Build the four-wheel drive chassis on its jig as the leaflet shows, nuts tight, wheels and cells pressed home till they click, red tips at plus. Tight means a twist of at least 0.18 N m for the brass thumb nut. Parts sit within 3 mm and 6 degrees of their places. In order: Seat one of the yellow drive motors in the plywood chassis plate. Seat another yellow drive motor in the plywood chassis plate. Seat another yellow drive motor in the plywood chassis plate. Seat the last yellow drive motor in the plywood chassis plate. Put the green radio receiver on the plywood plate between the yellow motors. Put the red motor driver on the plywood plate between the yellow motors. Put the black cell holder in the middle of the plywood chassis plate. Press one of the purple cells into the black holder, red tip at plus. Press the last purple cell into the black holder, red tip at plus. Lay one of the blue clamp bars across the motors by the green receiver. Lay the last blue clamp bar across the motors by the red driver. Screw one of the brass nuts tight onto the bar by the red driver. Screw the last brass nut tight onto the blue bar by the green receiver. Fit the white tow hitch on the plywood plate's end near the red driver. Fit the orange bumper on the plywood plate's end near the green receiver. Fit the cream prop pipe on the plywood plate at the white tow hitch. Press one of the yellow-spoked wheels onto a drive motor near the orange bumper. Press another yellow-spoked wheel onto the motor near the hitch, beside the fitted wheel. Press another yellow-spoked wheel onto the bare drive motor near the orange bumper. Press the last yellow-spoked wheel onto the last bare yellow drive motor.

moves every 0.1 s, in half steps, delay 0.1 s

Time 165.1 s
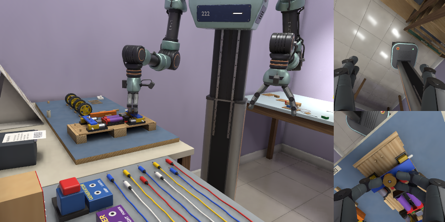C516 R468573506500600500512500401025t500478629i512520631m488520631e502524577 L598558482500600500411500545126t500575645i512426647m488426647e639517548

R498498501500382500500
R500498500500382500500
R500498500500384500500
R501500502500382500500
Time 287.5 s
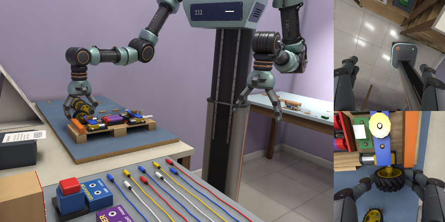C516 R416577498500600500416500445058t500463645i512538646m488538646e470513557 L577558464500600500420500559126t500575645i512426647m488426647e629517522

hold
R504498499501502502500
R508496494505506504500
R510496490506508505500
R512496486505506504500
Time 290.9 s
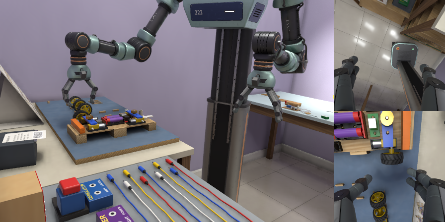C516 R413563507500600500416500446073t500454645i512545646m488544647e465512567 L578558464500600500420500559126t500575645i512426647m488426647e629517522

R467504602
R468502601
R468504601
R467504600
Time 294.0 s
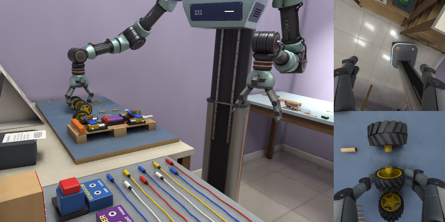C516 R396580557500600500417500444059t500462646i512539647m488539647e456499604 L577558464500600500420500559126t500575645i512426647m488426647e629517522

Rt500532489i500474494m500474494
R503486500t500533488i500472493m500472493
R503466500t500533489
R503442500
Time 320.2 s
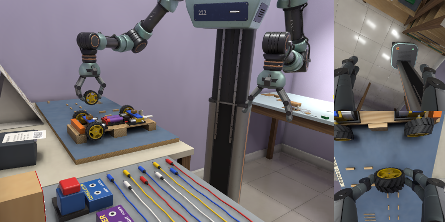C516 R421563525501600500418501442058t500463645i512538646m488538646e461502596 L591557466501600500415501552126t500575645i512426647m488426647e637517526

B475528567
B475527565
B478524560
B483518546
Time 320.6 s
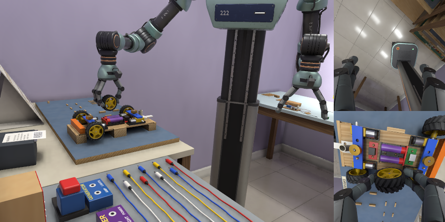C516 R446562500500600500431500428058t500463645i512538646m488538646e470502577 L624558475500600500406500535126t500575645i512426647m488426647e656517543

B489512532
B495505514
hold
R494502499
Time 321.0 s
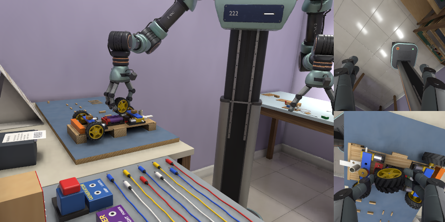C516 R457561492500600500437500423058t500463645i512538646m488538646e476503568 L636558481500600500404500527126t500575645i512426647m488426647e664517553

hold
hold
hold
hold
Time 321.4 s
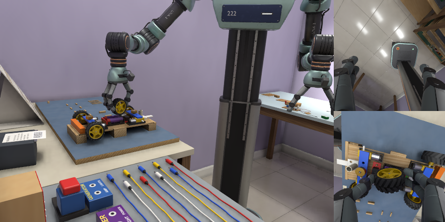C516 R455562491500600500437500423058t500463645i512538646m488538646e476502568 L635557480500600500404500528126t500575645i512426647m488426647e663517553

hold
hold
hold
R520494497500506500500
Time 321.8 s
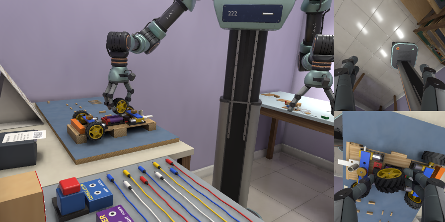C516 R456562492500600500437500423058t500463645i512538646m488538646e476502568 L635558481500600500404500528126t500575645i512426647m488426647e663517553

R545490494500514500500
R573492490500520500500
R590496487500526500500
R596502485500528500500
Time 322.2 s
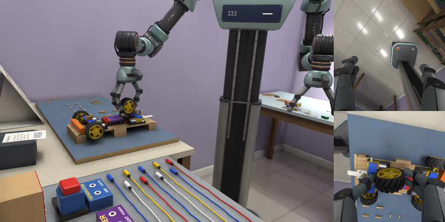C516 R466561490500600500429500430058t500463645i512538646m488538646e480506568 L635557481500600500404500528126t500575645i512426647m488426647e663517553

R589510486500526500500
R564528489500518500500
R538542494500512500500
R517548500
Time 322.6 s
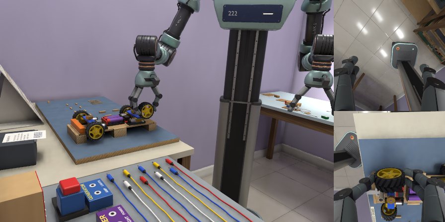C516 R482565487500600500418500443058t500463645i512538646m488538646e496516564 L635558480500600500404500528126t500575645i512426647m488426647e663517553

R505548504
R500544503
R501538502
R501520502
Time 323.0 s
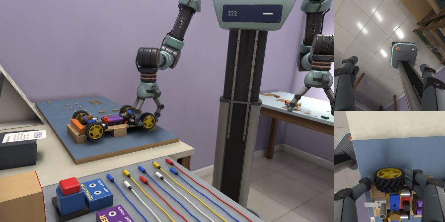C516 R483575487500600500417501444058t500463645i512538646m488538646e502519564 L635558481500600500404500528126t500575645i512426647m488426647e663517553

R501506502
hold
hold
R498498507
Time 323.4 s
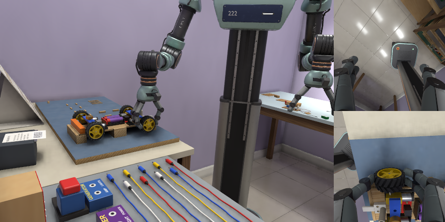C516 R483577487500600500417500444058t500463645i512538646m488538646e503519564 L635558480500600500404500528126t500575645i512426647m488426647e663517553

R494498512
R492498516
R492498513
hold
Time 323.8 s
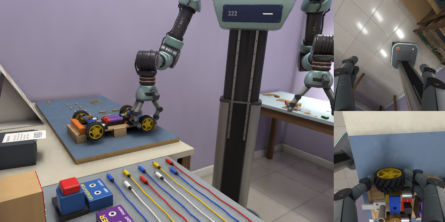C516 R482577489500600500417500444058t500463645i512538646m488537646e501518566 L635558480500600500404500528126t500575645i512426647m488426647e663517553

hold
hold
R496498508496496498500
R494498515492492496500
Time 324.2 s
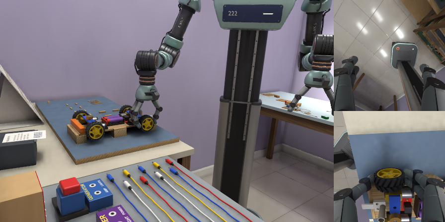C516 R482577489500600500417500444058t500463645i512537646m488537646e501518566 L635558480500600500404500528126t500575645i512426647m488426647e663517553

R492498519492492496500
R492498516495494496500
R489498518499496498500
R487498520
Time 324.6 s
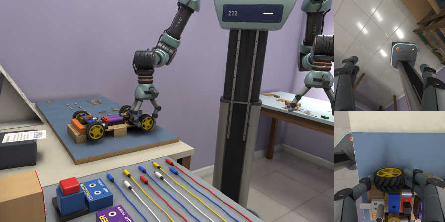C516 R481577491504600495420500440058t500463645i512538647m488537646e497516571 L635558480500600500404500528126t500575645i512426647m488426647e663517553

R489500518
hold
R493500510504502502500
R498502504506504505500
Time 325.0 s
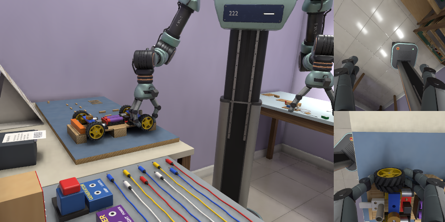C516 R481577491504600494420500440058t500463645i512538647m488537646e495515573 L636558480500600500404500528126t500575645i512426647m488426647e663517553

R500502497508506504500
R502500493508506504500
R504500492505504504500
R504500492
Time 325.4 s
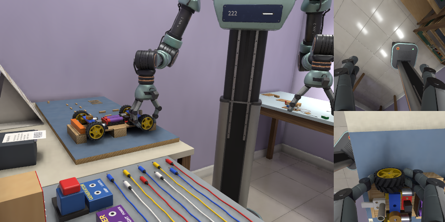C516 R481577490500600500418500443058t500463645i512537647m488537646e499517568 L635557481500600500404500528126t500575645i512426647m488426647e663517553

R505500494
hold
hold
R502500499t500518497i500486498m500486498
R501500502t500501500i500499500m500499500
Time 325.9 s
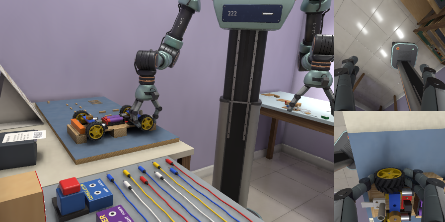C516 R481577490500600500417500444058t500463645i512538647m488537646e501518567 L635557481500600500404500528126t500575645i512426647m488426647e663517553

R501500502t500499500i500501500m500501500
R501498502t500498500i500502500m500503500
R501484502t500497500i500503500m500503500
R501466502t500494500i500506500m500506500
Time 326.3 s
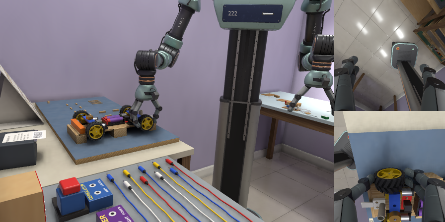C516 R481577490500600500417500444062t500460645i512540647m488540646e500518567 L635558480500600500404500528126t500575645i512426647m488426647e663517553

R501448502i500505500m500504500
R504434505i500503500
R512430516
R522432529
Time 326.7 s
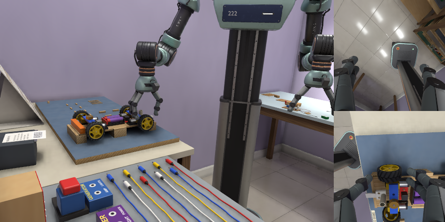C516 R481567490500600500417500444072t500455645i512545647m488544646e496516568 L635558480500600500404500528126t500575645i512426647m488426647e663517553

R530438543
R534442549
R531452544t500500501
R524464535
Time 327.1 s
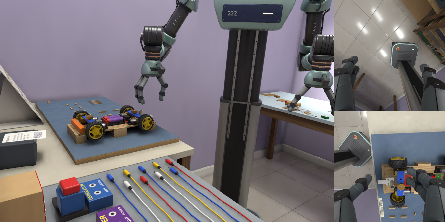C516 R487554498500600499417499444073t500454645i512545647m488544646e489511576 L635558480500600500404500528126t500575645i512426647m488426647e663517553

R514480519
hold
hold
hold
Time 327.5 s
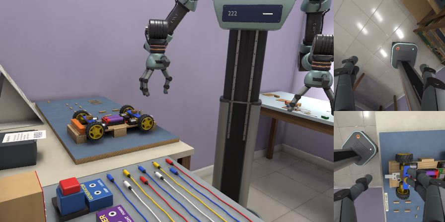C516 R490549502500600500417500444073t500454646i512545647m488544646e485507580 L635557481500600500404500528126t500575645i512426647m488426647e663517553

hold
hold
R500498500
hold
hold
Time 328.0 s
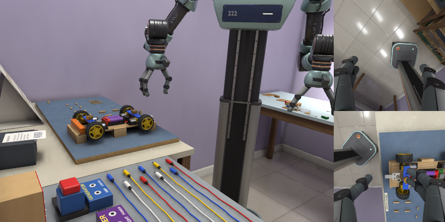C516 R490549502500600500417500444073t500454646i512545647m488544646e485507580 L635557481500600500404500528126t500575645i512426647m488426647e663517553

hold
hold
hold
hold
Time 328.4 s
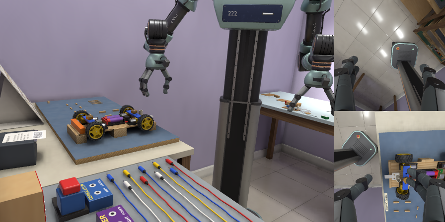C516 R490549502500600500417500444073t500454646i512545647m488544646e485507580 L635558481500600500404500528126t500575645i512426647m488426647e663517553

hold
hold
hold
hold
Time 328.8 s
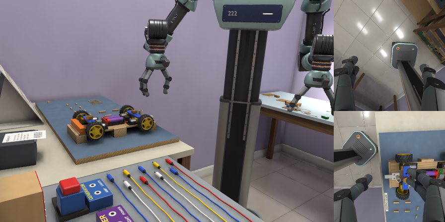C516 R490549502500600500417500444073t500454646i512545647m488544646e485507580 L635558481500600500404500528126t500575645i512426647m488426647e663517553

done
